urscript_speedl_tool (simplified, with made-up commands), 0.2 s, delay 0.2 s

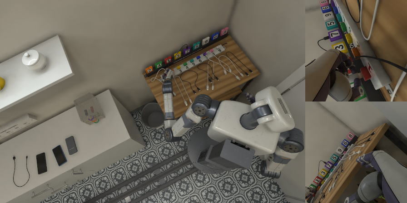R 482 1415 453, -92 -2 40, 40 -1 92, 96, tips 15 -12 123, 21 106 124, 4 106 125, -13 107 122, -28 104 102. L -87 1386 706, -56 47 68, -79 -6 -61, 4, tips 18 -33 106, 18 -60 108, 6 -45 65, -10 -42 58, -21 -41 52. Base. Camera 2256, -13 94 32, 99 13 0

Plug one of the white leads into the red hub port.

right: speedl(in_tool([0.000, 0.000, 0.000, 0.00, 0.00, 0.00]), a=5)
right: rq_move(0)
right: set_thumb([0.000, 0.000, 0.000])
right: set_index([0.000, 0.000, 0.000])
right: set_middle([0.000, 0.000, 0.000])
right: set_ring([0.000, 0.000, 0.000])
right: set_little([0.000, 0.000, 0.000])
left: speedl(in_tool([0.000, 0.000, 0.000, 0.00, 0.00, 0.00]), a=5)
left: rq_move(255)
left: set_thumb([0.002, -0.025, -0.011])
left: set_index([0.004, 0.020, -0.015])
left: set_middle([0.000, 0.005, 0.005])
left: set_ring([0.000, 0.000, 0.000])
left: set_little([-0.003, -0.005, -0.003])
set_base([0.000, 0.000, 0.00])
